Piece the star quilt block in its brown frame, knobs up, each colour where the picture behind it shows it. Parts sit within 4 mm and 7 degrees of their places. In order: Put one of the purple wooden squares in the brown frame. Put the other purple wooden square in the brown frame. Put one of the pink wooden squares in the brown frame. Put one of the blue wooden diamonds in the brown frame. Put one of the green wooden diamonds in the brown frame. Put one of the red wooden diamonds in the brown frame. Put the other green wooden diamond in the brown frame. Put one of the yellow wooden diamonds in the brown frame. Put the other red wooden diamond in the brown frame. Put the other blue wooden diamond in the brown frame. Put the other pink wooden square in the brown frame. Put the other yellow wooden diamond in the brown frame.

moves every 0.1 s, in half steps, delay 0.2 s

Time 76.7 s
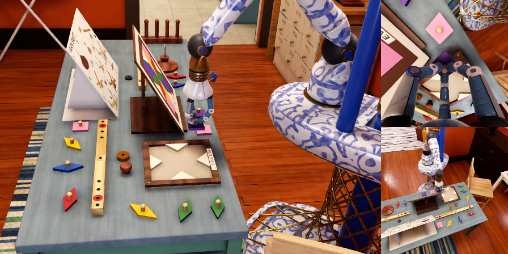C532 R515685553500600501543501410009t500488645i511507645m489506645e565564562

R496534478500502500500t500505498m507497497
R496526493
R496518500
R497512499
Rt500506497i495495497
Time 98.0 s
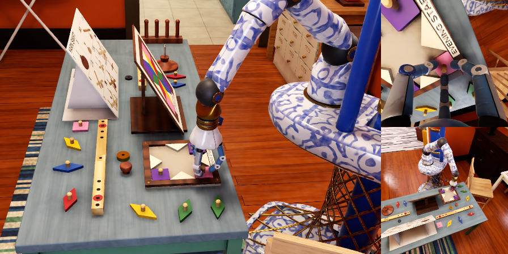C532 R521698510500600500555500416030t500476646i520511646m480511646e562576539

R495466516499502498500
R492458537499504498500
R490466570502508499500
R488476597502510499500
R486488616499510498500
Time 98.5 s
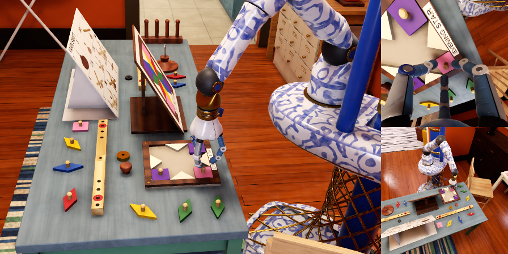C532 R521691514500600499554500416032t500476646i521512646m479512646e564571544

R484494626499510498500e516462565
R484498626502510499500
R486500627502510499500
R485500628502510499500
R485498628502510499500
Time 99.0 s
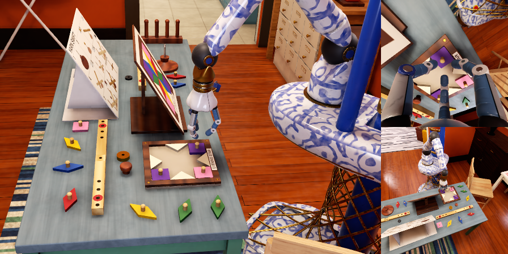C532 R517686545500600499546500411032t500476646i521512646m479512646e565564559

R484498626502510499500
R485500628500510500500
R485500628500510500500
R485500628502510499500
R484500630502512499500e510502557
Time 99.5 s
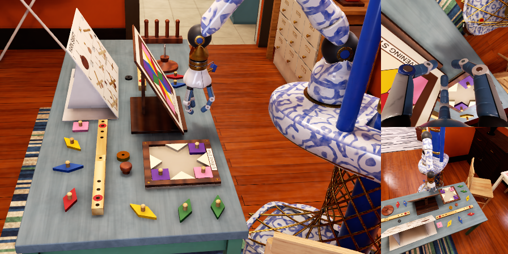C532 R514685579500600499537500407032t500476646i521512646m479512646e564564577

R484500630502512499500
R484500626500510500500
R482500627500510500500
R478504629502510499500
R472508625502510499500
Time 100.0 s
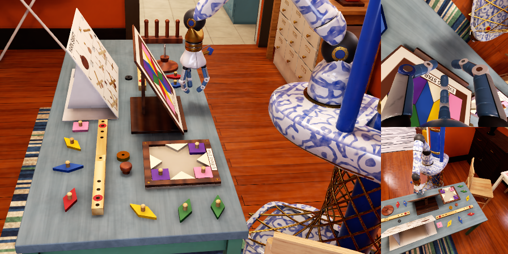C532 R510684614500600500528500404032t500476646i521512646m479512646e562568592

R460514618501510502500
R450520607501510502500
R449530583503508501500e480560545
R456538560503506501500e485552532
R468536536501506502500
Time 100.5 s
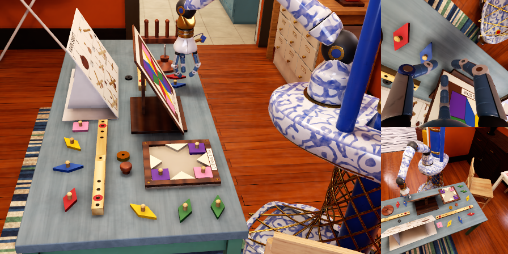C532 R502686646501600499519499402032t500476646i521512646m479512646e557583609

R482530518501504502500
R491520504
R493514499
hold
hold
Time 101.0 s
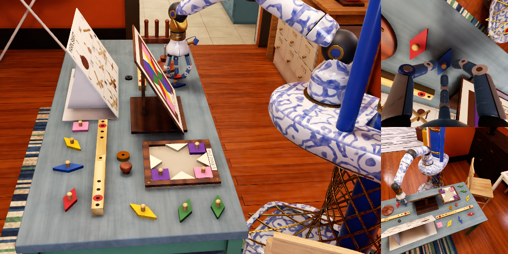C532 R496693655500600500515500401032t500476646i521512646m479512646e552595614

hold
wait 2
R496504502
R495504504
hold
hold
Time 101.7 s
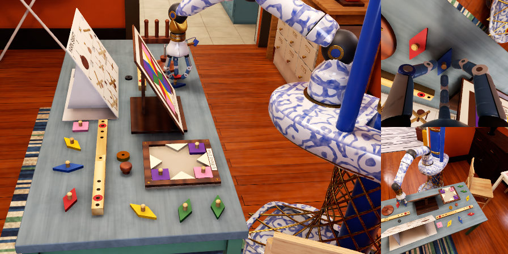C532 R496693655500600500515500401032t500476646i521512646m479512646e552595614

hold
R489506496
R484510495
R487508495
hold
hold
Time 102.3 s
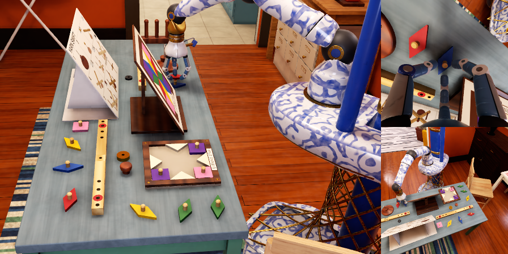C532 R494694655500600500515500401032t500476646i521512646m479512646e552596614

hold
R496516502t500502500i498499500m502499500
R496526502t500508500i493496500m507496500
R495526503t500511500i490494500m510495500
R494522501t500501499i497498499m502499499
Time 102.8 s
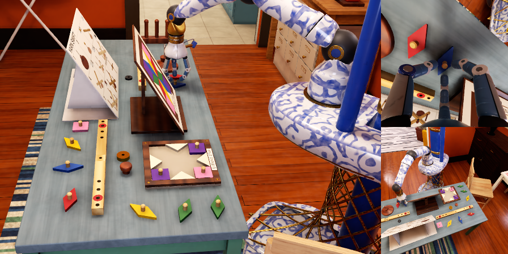C532 R494696654500600500515500401031t500477646i521512647m480511646e551597614

R496516500t500505498i493496497m507496497
Rt500503500i497498500m503498500
Rt500502500i497499500m502499500
Rt500503499i495497498m504498498
Rt500506497i491495495m509495495
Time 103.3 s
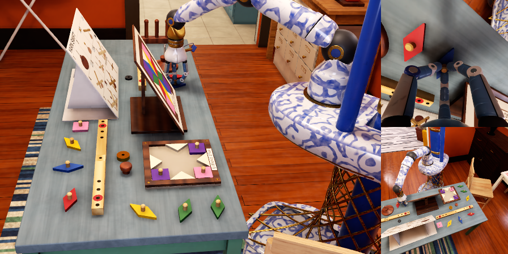C532 R494699654500600500515500401012t500486646i512507646m488507646e551600614

Ri492495495m508495495
R496502502t500506497i492495495
R496490502i492496496
R497472499i493496496m507496497
R506454486500498500500
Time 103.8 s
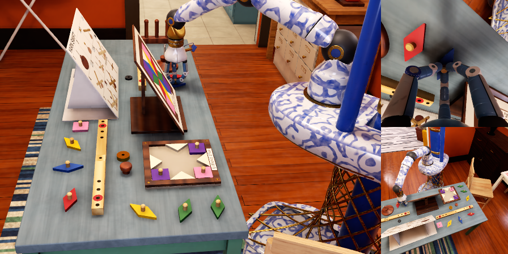C532 R494699655500600500515500401008t500487645i510505645m490506644e551600614

R521446470500496500500
R540452445499494498500
R553464423499494498500
R554478402499492498500e550402447
R548488389499492498500
